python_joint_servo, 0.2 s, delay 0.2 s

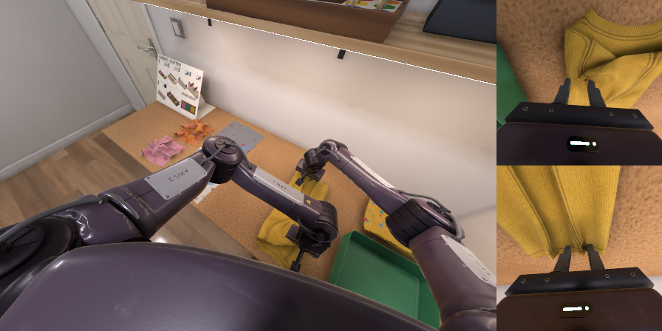R joints 56 19 -70 56 -61 -43 130, 617 -149 26, 29 -12 -95, 37 93 -1, 32. L joints 69 -11 -111 86 -69 -29 165, 304 -133 35, 16 -6 -98, 37 93 0, 33. Torso joints 792. Base. Camera 127 17 713, 57 15 -81, 26 -97 0
right.servo_j([0.978, 0.337, -1.223, 0.985, -1.061, -0.755, 2.273])
right.gripper.move(0.032)
left.servo_j([1.212, -0.200, -1.940, 1.504, -1.209, -0.505, 2.888])
left.gripper.move(0.033)
torso.move(0.792)
base.move(0.000, 0.000, 0.000)

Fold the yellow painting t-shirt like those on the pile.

right.servo_j([0.976, 0.371, -1.224, 1.007, -1.128, -0.796, 2.300])
right.gripper.move(0.035)
left.servo_j([1.168, -0.210, -1.907, 1.476, -1.175, -0.525, 2.841])
